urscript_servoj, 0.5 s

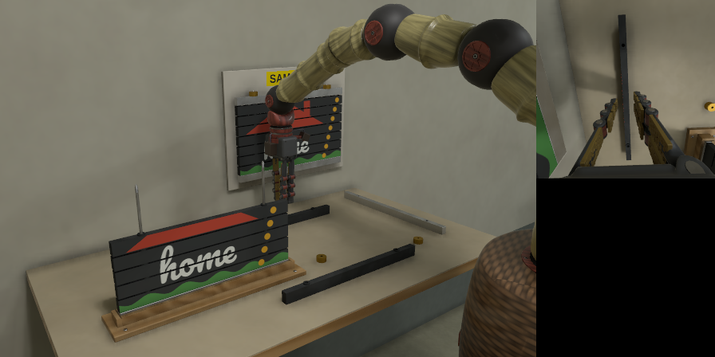R joints 18 57 12 50 0 60 -88, 791 -242 95, 0 0 -100, -94 33 0, 33. Torso joints 209. Base. Camera 21 820 538, 59 -76 -29, -80 -61 -2
servoj([0.3087, 0.9874, 0.2158, 0.8812, 0.0004, 1.0472, -1.5435])
rq_move(192)
set_torso([0.209])
set_base([0.000, 0.000, 0.0000])

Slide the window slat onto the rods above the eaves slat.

servoj([0.2621, 1.0624, 0.2302, 0.8464, 0.0002, 0.9922, -1.4967])
set_base([0.000, 0.000, -0.0001])
